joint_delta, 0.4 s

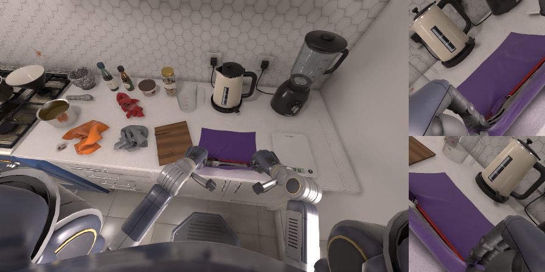R joints 4 -24 6 123 28 -58 -33, 364 -174 489, 17 9 -98, 93 32 19, 0, tips 15 38 124, 22 49 125, 4 48 125, -12 47 122, -28 49 109. L joints -20 -19 -12 120 -14 -55 16, 357 40 487, 16 -9 -98, -94 30 -18, 0, tips 15 -37 124, 23 -47 125, 8 -47 125, -10 -43 56, -22 -42 51. Torso joints 725. Base. Head 6 57. Camera 100 6 1095, 54 5 -84, 10 -100 0

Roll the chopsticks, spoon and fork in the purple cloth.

R488638485461414323588500t500504499i499496498m500499499l500500500 L518623518466589322456500t502484494i499504497m498507496r500500500l500500500 B500500500
